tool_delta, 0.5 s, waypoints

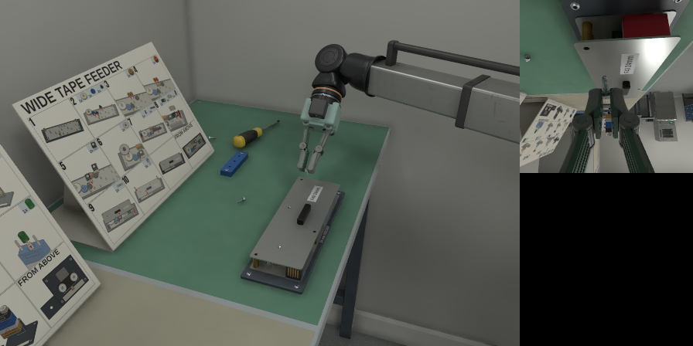R 96 474 858, -29 69 -66, 92 1 -39, 8. Base. Camera 561, 0 50 87, 100 0 0

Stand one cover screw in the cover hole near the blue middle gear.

R427550569546451528492
